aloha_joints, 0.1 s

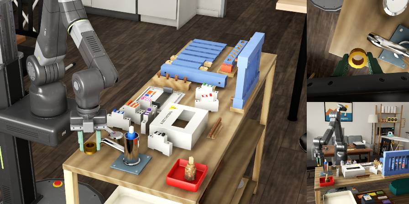R joints 31 33 91 0 55 -150, 426 -292 912, 0 0 -100, 87 49 0, 41. Torso joints 416. Base. Camera 1131 -1415 1773, -35 81 -47, 91 41 2
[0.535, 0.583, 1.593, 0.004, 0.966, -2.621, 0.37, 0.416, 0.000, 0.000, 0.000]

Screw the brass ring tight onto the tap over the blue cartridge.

[0.504, 0.526, 1.513, 0.004, 1.105, -2.729, 0.28, 0.416, 0.000, 0.000, 0.000]
